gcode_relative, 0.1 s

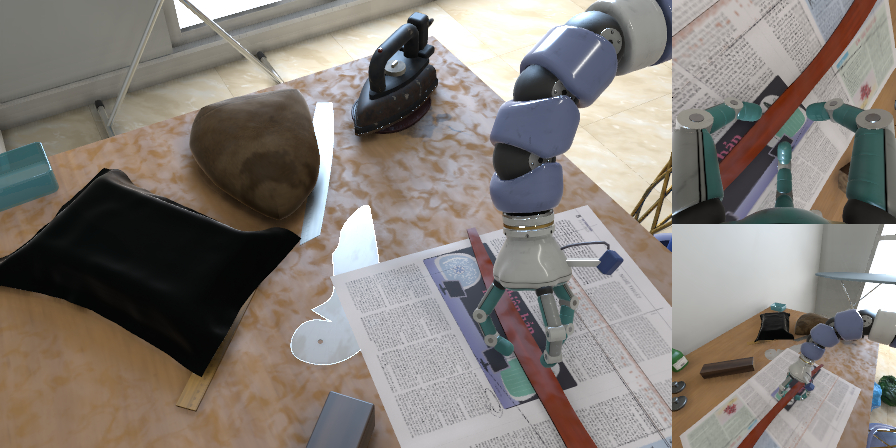R 634 195 28, 18 55 -82, 95 13 29, 55, tips 0 -35 136, 31 18 137, -31 19 137. Camera 1045 561 795, -27 -64 -72, -90 43 -5

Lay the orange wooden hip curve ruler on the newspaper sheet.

G91 G1 X-0.8 Y-1.2 Z12.9 A0.8 B-0.1 C0.0 S62.2
M100 (thumb) 0.0 -2.2 3.1
M100 (index) 2.0 1.3 2.6
M100 (middle) -1.6 1.0 2.7
